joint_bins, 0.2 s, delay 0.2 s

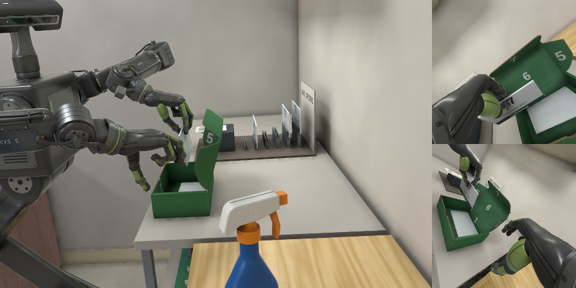R joints 32 101 -32 123 123 -29 -28, 417 -295 980, 28 26 -92, 71 59 38, 76, tips 15 1 124, 24 92 125, 7 92 126, -10 40 66, -21 39 60. L joints 108 18 -93 126 51 -98 106, 432 -8 993, 33 -1 -94, -94 2 -33, 0, tips 15 -40 124, 24 -54 126, 6 -54 125, -10 -43 56, -22 -42 51. Torso joints 330. Base. Camera 572 -1072 1272, -4 96 -29, 100 3 -7

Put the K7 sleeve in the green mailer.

127 128 129 128 127 128 129 203 128 128 128 128 128 128 128 128 128 128 128 128 128 128 128 123 108 113 113 109 127 139 0 128 128 128 128 128 128 128 128 128 128 128 128 128 128 128 128 128 128 128
